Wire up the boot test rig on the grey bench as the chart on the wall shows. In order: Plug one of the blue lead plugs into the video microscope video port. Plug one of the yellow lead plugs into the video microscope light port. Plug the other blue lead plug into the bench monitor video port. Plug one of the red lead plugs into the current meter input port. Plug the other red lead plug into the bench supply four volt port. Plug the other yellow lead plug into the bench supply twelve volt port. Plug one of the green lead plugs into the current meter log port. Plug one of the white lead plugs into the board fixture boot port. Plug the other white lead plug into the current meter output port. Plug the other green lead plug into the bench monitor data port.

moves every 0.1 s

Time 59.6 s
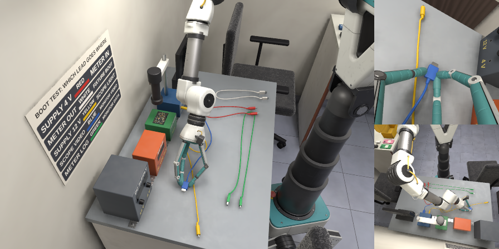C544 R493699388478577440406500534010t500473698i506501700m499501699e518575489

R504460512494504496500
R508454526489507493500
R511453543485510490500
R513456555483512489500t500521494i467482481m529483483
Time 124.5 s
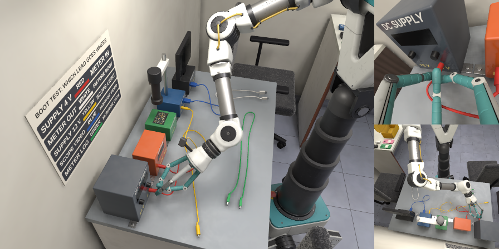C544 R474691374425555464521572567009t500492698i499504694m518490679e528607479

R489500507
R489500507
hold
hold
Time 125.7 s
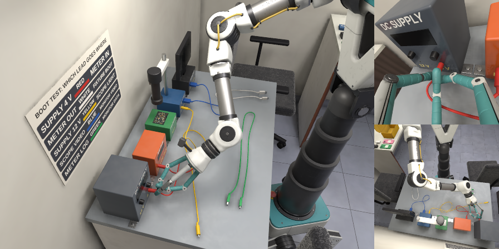C544 R474692374425555464521571567009t500492698i499504694m518490679e528607479

R488499508
hold
R488499508
R488499508
hold
hold
R488499509
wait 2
R493499505
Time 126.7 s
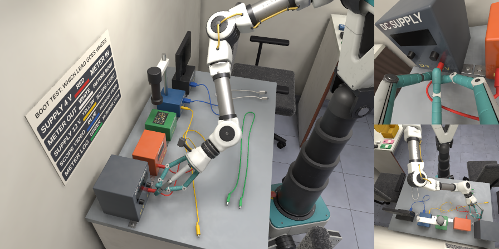C544 R474692374425555464520571567010t500492698i498504694m518490679e528607479

R499499502
R503499500
R506499498
hold
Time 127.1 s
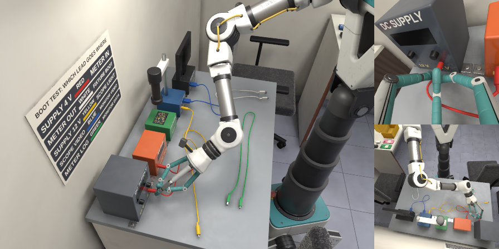C544 R474692374424555466521571567009t500491699i500504695m518490679e528608478

hold
Ri497493497
Rt500506498
hold
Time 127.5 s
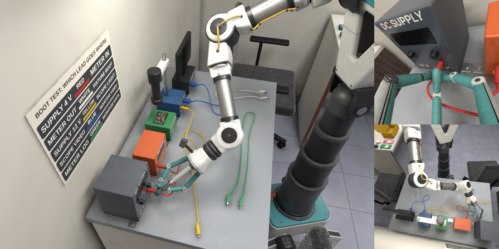C544 R474692374424555466522571567010t500491699i500504695m518490679e528608478

Ri496493497
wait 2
Rt500494499i508504501
Rt500495498i507504499
Rt500495498
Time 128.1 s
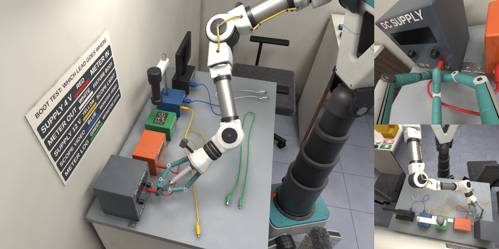C544 R475692374424555466522571567015t500487698i505506695m518490679e528608477

R502499499t500491500i508505500
Rt500492502i512505504
Ri510503504
hold
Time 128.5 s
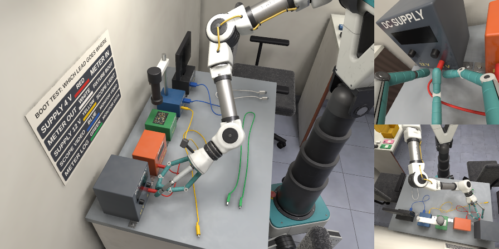C544 R475692374424555466522571567029t500478699i517512697m518490679e528608477

Ri502500502
hold
Ri501500501
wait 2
R505489498501499500500i501500500m462521521
R509481498502496500500
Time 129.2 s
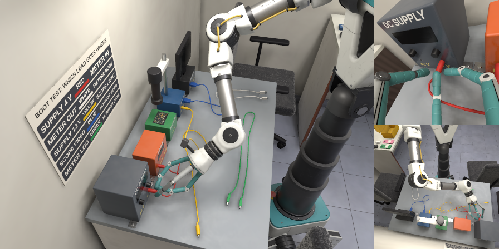C544 R475691374424555466521571567017t500478699i519512699m499500692e528608477

R513475497504490501500
R516476497505484501500m488507503
R517479495507479502500m498502500
R516481494507478502500
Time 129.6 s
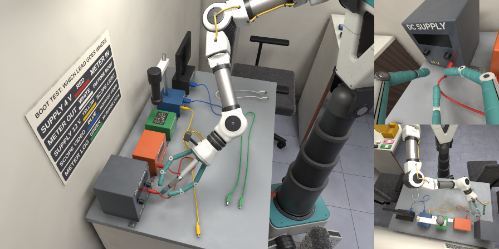C544 R480683372429556457508567574033t500478699i520512699m480512699e525601482

R515484492508477502500e492475517
R514485490507476501500e495481518
R514487489507476501500e495480517
R513489488506476501500
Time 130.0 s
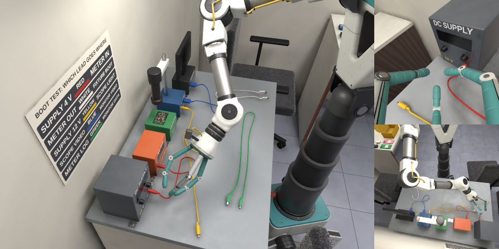C544 R485679368441559445488561578033t500478699i520512699m480512699e523594487

R514491488505476502500
R515494487505476502500
R515495488504475502500
R516497488504475502500
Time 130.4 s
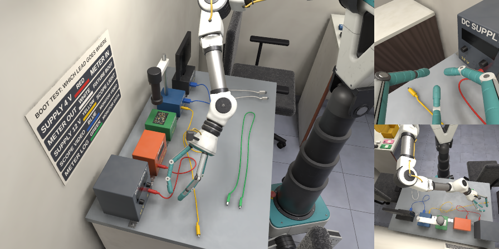C544 R491678364456561434466556575033t500478699i520512699m480512699e521587488

R515498488504475502500
R516501488504476503500
R515502487504476504500
R515505487505476504500
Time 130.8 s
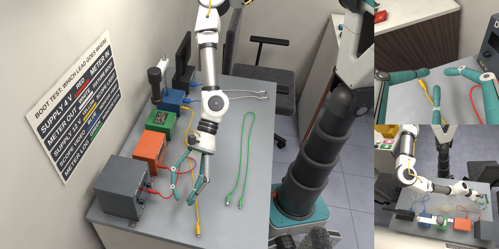C544 R496678360473563427445552565033t500478699i520512699m480512699e520584488

R515506487505476505500
R514508487506476505500
R514509487506477505500
R513511487506477506500
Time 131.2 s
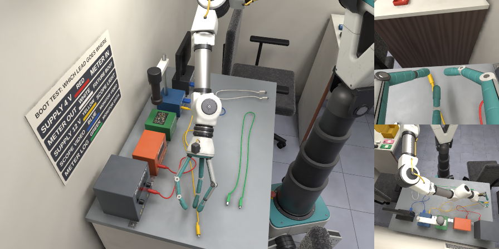C544 R502681356488566426427545552033t500478699i520512699m480512699e519583484

R511515489507477506500
R508518491507478506500
R505521494506482505500
R503522496504486504500
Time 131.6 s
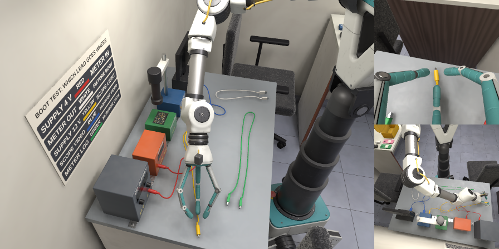C544 R505688353500571429414536536033t500478699i520512699m480512699e519585478

R502516498
R501508499501496501500
hold
hold
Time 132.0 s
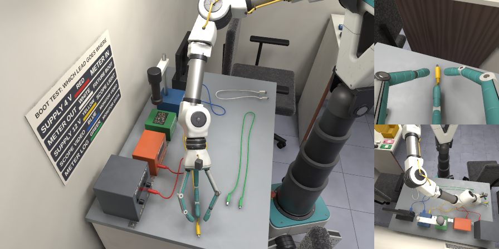C544 R505691353503572430412535532033t500478699i520512699m480512699e520589476

hold
Rt500502500i498498500m510494500
Rm521488492
Rm521488492
Rm520488490
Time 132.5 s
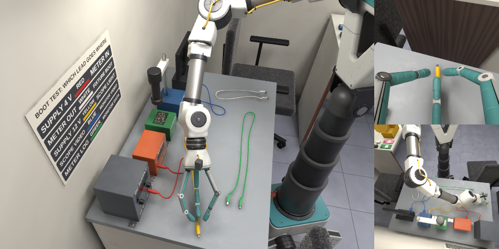C544 R505691353503572430412535532015t500480699i518510699m501500692e520589476

Rm517490489
Rm513492490
Rm509495491
hold
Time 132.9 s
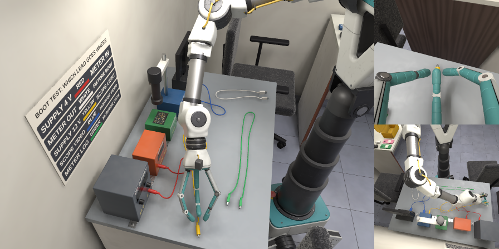C544 R505691353503572430412535532027t500480699i518510699m517490680e520589476

hold
R498510499501498498500
R495521499501497496500
R496528499501497496500
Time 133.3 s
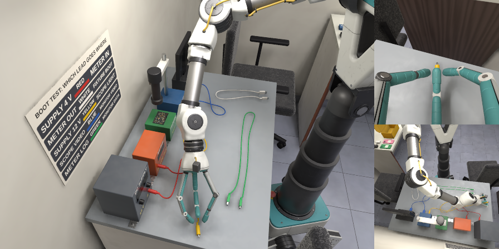C544 R504695353507572431412537530028t500480699i518510699m518490679e521592475

R498527499
R501518499
hold
hold
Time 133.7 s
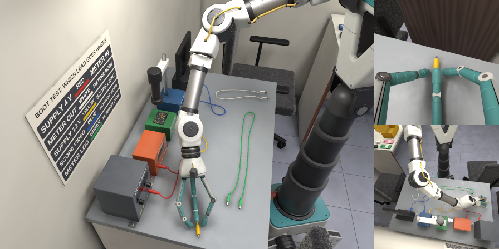C544 R504701353508572431412538529028t500480699i518509699m518490679e524599474

Ri499501500
Ri498502501
hold
Ri496503501
R501502499i496504501
Ri495505500
Ri496506500
Ri496507499
Ri495508499
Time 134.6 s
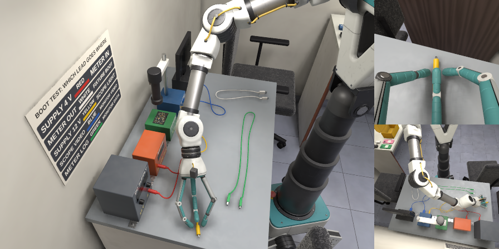C544 R504701353508572431412538529028t500480699i518510699m518490679e524599474

Ri495508499
Ri495508500
Ri494508500
R500500500501500502500i494508501
R501498500500500504500
Ri494507502
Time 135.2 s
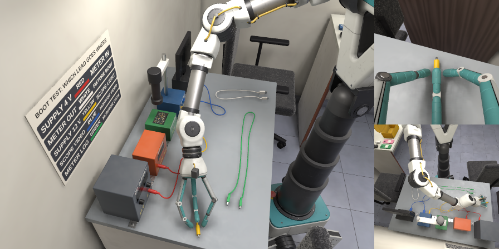C544 R504700353507572431411536529028t500480699i516512700m518490679e524599474

hold
Ri497503501
Ri499501500
Ri501499498
Ri503498498
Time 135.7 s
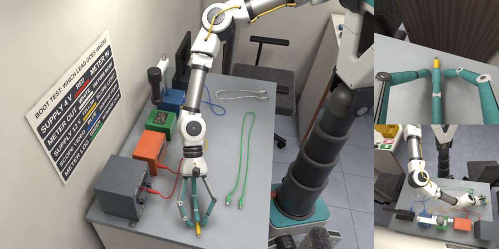C544 R504700353506572431411535529028t500480699i516511700m518490679e524599475

Rt500511499i501498499
Ri487491495
Rt500511498
Rt500512497i486492495
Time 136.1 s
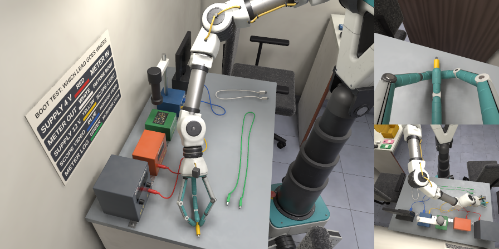C544 R504700353506572431411535529014t500489698i508504696m518490679e524599475

Rt500512497i487493494
Rt500512497
Rt500509497i488491494
hold
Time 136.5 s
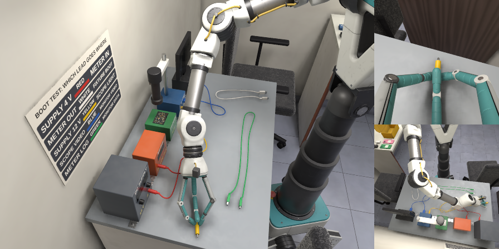C544 R504700353506572431411535529011t500492698i506505696m518490679e524598475

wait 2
R500491500500501501500
R501482500499503501500
R502475500496509500500
R504475500493514500500
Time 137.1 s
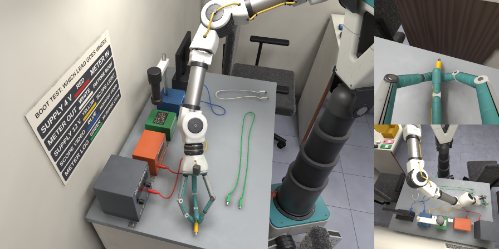C544 R504696353503571430412535531011t500493698i505506695m518490679e522595476

R503478500491519500500
R501480500490521500500
R500481499489522500500
R499483498489522499500
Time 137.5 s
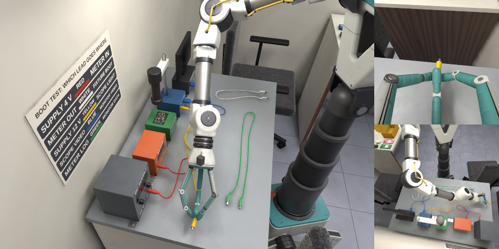C544 R503689353488564424420539546011t500493698i505506695m518490679e523595483

R498485498489522499500e512524517
R496485497489522499500
R495486497489523498500
R494487497488523498500
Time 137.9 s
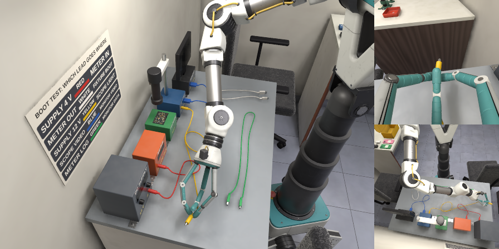C544 R500684352470555422434547559011t500493698i505506695m518490679e526602488

R493488497488523497500
R492489498488522497500
R490489500489522496500
R489491501489522496500
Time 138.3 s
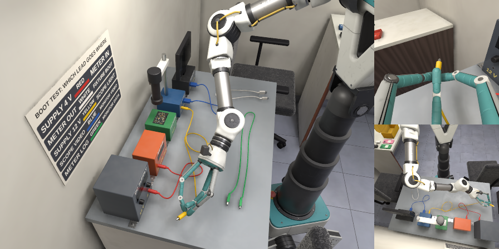C544 R496680352453547425451557566011t500493698i505506695m518490679e531611488

R488495502490522494500
R488499502491522493500
R488502501492522492500
R488505501492523492500
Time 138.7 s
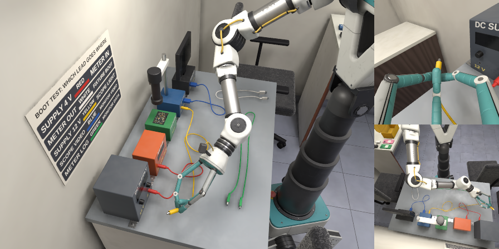C544 R491679353439543434472567569011t500493698i505506695m518490679e536619486

R490508500493523492500
R491510499494523491500
R492510499496523491500
R492510499497523490500
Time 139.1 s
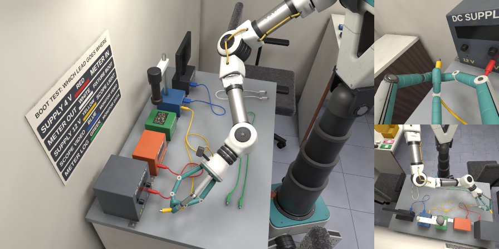C544 R487682354428546447497573568011t500493698i505506695m518490679e541625479

R492510499498523490500
R491510499498523489500
R490509499499523489500
R490509499500522489500
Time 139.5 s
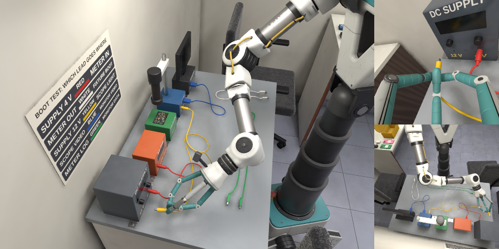C544 R483686355423553464522574563011t500493698i505506695m518490679e545630469

R489509499501522489500
R488509499501521490500
R486509500501518491500
R485508502501514493500
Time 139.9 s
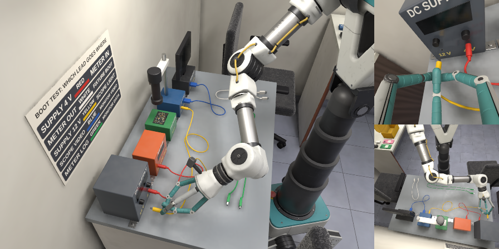C544 R479690356424562483544570556011t500493698i505506695m518490679e548631457

R488505502
hold
hold
hold
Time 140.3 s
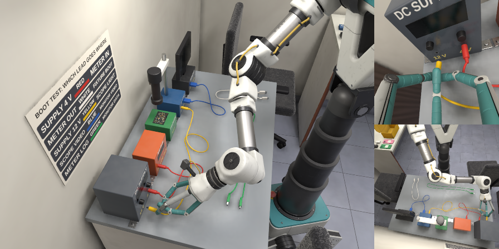C544 R476692357425565488551568553011t500493698i505506695m518490679e548630454

hold
R499498501501497503500
R497498502501494505500
R495499504502492506500
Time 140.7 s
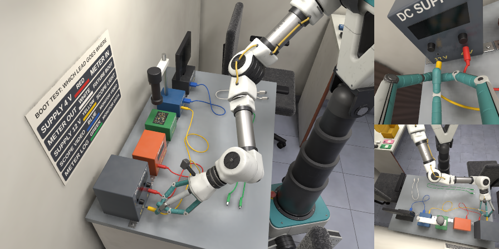C544 R475691358424563486547569555011t500493698i504506695m518490679e548630455

R494499504501492506500
R496499502501494505500
R498499500
hold
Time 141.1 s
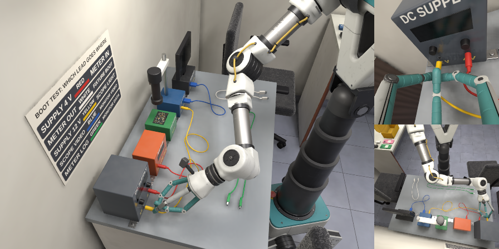C544 R474691358422560482540570559011t500493698i504506695m518490679e546630458

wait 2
R500499500
R499499500
R496499501
R495499501
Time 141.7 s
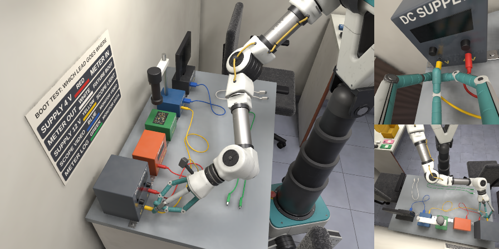C544 R473691358422559482540570559011t500493698i504506695m518490679e546629458

R494499501
R495499501
R495499502
hold
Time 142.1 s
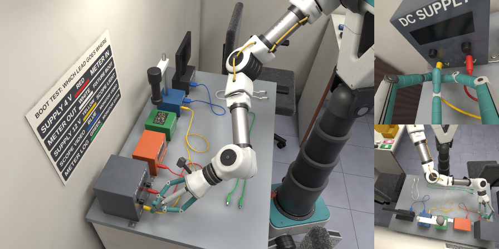C544 R472691358422559482540570559010t500494697i502507695m518490679e546629459

R496499502
hold
hold
R496499503
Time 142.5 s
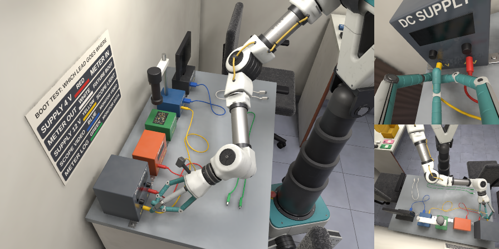C544 R471691358422560481540570559010t500494697i502508695m518490679e546629459

R494499504
R493499505
R491499505
R491500506
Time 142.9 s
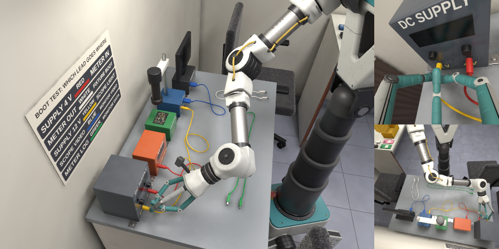C544 R471691359422560481539570559010t500495697i501508694m518490679e545629459

R491500506
R491500507t500505499i495487496
R491500506
hold
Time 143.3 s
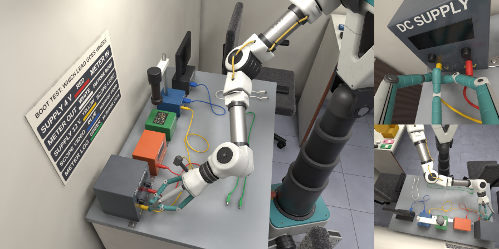C544 R469691359422559481539571559010t500495697i501508694m518490679e545628460

hold
hold
R497501502
R500500501
R503500499
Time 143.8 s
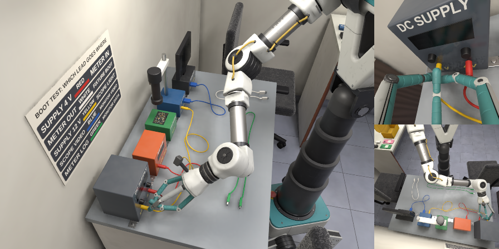C544 R470691359422559481539570559010t500494697i501508695m518490679e545628460

R504500498
R504500498
hold
hold
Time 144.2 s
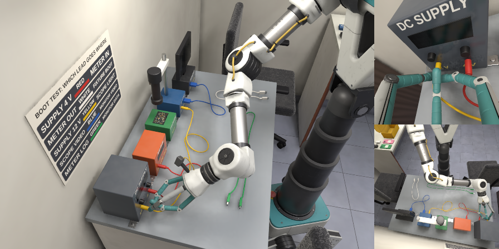C544 R470691359422559482540570559010t500493698i502507695m518490679e545629459

hold
hold
hold
Rt500494499i506503498
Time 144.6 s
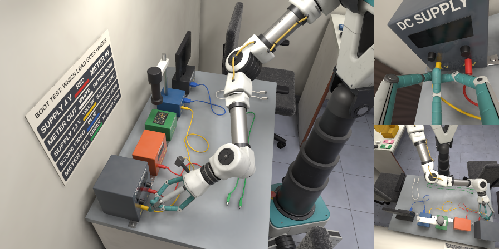C544 R470691359422559482540570559010t500493698i502506695m518490679e545629459

Rt500495498
Rt500495498i505504498
Rt500490501i511506502
Rt500491503i510503504
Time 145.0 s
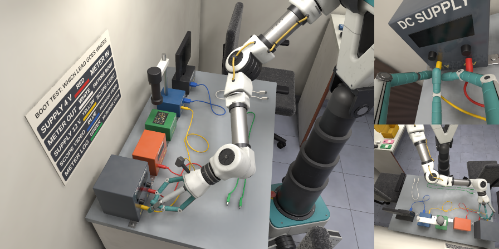C544 R471691359422559482540570559024t500483697i512512694m518490679e546629459

Rt500493503i506500503
Ri502498503
Rt500499501i502499503
hold
hold
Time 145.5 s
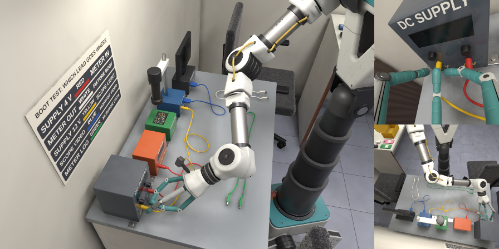C544 R470691359422559482540570559030t500478700i519511699m518490679e546629459

hold
R505490499499499501500t500499500i501500501m462521521
R510481498498497503500
R516475498495492506500
R521477498492487509500m485508505
